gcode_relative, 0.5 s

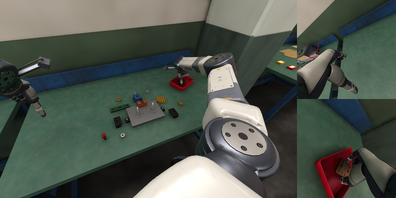R 472 -810 36, -22 -14 -97, 52 -86 1, 32, tips 14 15 125, 16 78 125, 6 45 63, -10 43 56, -22 42 51. L 625 -3 252, 0 0 -100, -100 0 0, 96, tips 15 12 123, 21 -106 124, 4 -106 125, -13 -107 122, -28 -104 102. Base. Head -46 43. Camera 108 -60 582, 51 -53 -68, -72 -69 0

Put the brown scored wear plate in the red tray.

T1 G91 G1 X0.0 Y0.4 Z-15.5 A0.0 B0.0 C0.0 S16.5
